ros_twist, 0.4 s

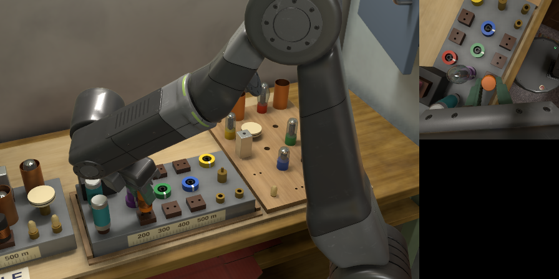R 421 219 922, 13 -32 -94, -92 -39 0, 24. Base. Camera -268 468 1575, 70 -40 -59, -49 -87 1

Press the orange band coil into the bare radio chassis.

twist: {linear: {x: 0.000, y: 0.000, z: -0.022}, angular: {x: 0.00, y: 0.00, z: -0.02}}
gripper: {position: 0.000}
cmd_vel: {linear: {x: 0.000, y: 0.000}, angular: {z: 0.000}}
